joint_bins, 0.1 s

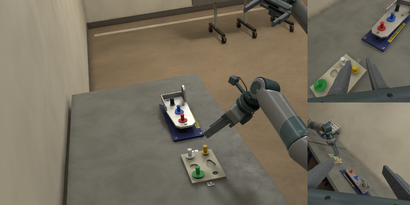R joints -17 41 66 127 -53 78 -57, 363 -431 337, 65 76 -7, 72 -58 38, 128. L joints 52 39 -62 125 -145 73 44, 630 81 100, 62 -38 -69, -52 -85 0, 39. Torso joints 729. Base. Camera 700 1313 817, 8 -90 -43, -99 -3 -12

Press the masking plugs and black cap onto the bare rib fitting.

128 128 128 128 128 128 128 255 125 129 127 126 125 124 127 77 128 128 128 128
